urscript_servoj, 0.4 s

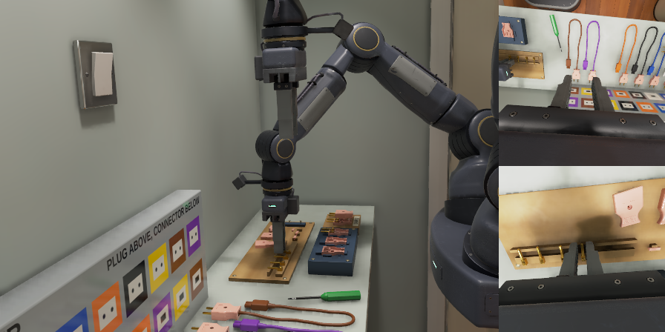R joints -17 55 6 88 -31 50 44, 496 -25 33, 0 0 -100, 0 -100 0, 12. L joints -15 7 -9 87 -19 88 7, 413 270 326, -1 0 -100, 0 100 0, 30. Torso joints 514. Base. Camera 269 1054 417, 25 -95 -18, -97 -25 -5
servoj([-0.2997, 0.9514, 0.1056, 1.5324, -0.5493, 0.8703, 0.7699]) # right
rq_move(228) # right
servoj([-0.2593, 0.1284, -0.1634, 1.5244, -0.3245, 1.5315, 0.1162]) # left
rq_move(186) # left
set_torso([0.514])
set_base([0.000, 0.000, 0.0000])

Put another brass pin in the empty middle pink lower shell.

servoj([-0.2984, 0.9535, 0.1053, 1.5305, -0.5494, 0.8710, 0.7687]) # right
rq_move(255) # right
set_base([0.000, 0.000, 0.0002])
